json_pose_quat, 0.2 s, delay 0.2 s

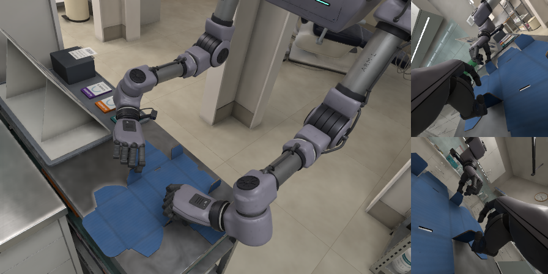R 519 -96 51, 43 37 -82, 33 78 52, 10, tips 17 30 106, 23 67 109, 5 43 74, -11 40 66, -27 38 59. L 516 66 49, 22 -42 -88, -14 88 -46, 10, tips 16 -30 106, 23 -66 109, 5 -43 74, -11 -40 66, -27 -38 59. Base. Camera 825 343 697, -59 -43 -68, -69 71 15
{"right": {"position": [0.519, -0.096, 0.051], "rotation": [0.176, 0.225, 0.928, 0.240], "gripper": 0.010, "thumb": [0.017, 0.030, 0.106], "index": [0.023, 0.067, 0.109], "middle": [0.005, 0.043, 0.074], "ring": [-0.011, 0.040, 0.066], "little": [-0.027, 0.038, 0.059]}, "left": {"position": [0.516, 0.066, 0.049], "rotation": [0.094, -0.093, 0.965, -0.227], "gripper": 0.010, "thumb": [0.016, -0.030, 0.106], "index": [0.023, -0.066, 0.109], "middle": [0.005, -0.043, 0.074], "ring": [-0.011, -0.040, 0.066], "little": [-0.027, -0.038, 0.059]}, "base": [0.000, 0.000, 0.000]}

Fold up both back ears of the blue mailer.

{"right": {"position": [0.517, -0.059, 0.050], "rotation": [0.209, 0.219, 0.881, 0.364], "gripper": 0.012, "thumb": [0.018, 0.028, 0.107], "little": [-0.027, 0.037, 0.060]}, "left": {"position": [0.513, 0.028, 0.049], "rotation": [0.112, -0.101, 0.924, -0.352], "gripper": 0.011, "thumb": [0.017, -0.029, 0.108], "index": [0.023, -0.066, 0.110], "middle": [0.005, -0.043, 0.075], "ring": [-0.011, -0.040, 0.067]}}
